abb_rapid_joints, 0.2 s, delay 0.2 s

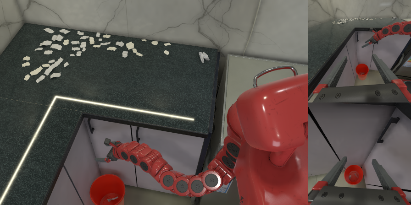R joints 36 3 -29 21 -42 -17 157, 695 -266 726, 71 -21 -67, -26 -97 4, 80. L joints 61 31 -28 -7 75 -25 69, 671 90 904, 19 -91 -37, -97 -22 4, 80. Torso joints 612. Camera 304 393 2036, 12 -61 -79, -98 -20 0
T_ROB_R: MoveAbsJ [35.5,2.8,-28.8,21.5,-42.2,-16.7,157.1], vmax, fine, tool0;
T_ROB_R: g_MoveTo 80.0;
T_ROB_L: MoveAbsJ [61.4,31.1,-27.9,-7.2,75.3,-25.4,68.5], vmax, fine, tool0;
T_ROB_L: g_MoveTo 80.0;
Set_torso [611.9];

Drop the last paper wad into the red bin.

T_ROB_R: MoveAbsJ [16.6,5.3,-30.2,29.4,-56.5,-23.6,159.9], vmax, fine, tool0;
T_ROB_L: MoveAbsJ [61.5,31.2,-28.1,-7.2,75.5,-25.3,68.5], vmax, fine, tool0;
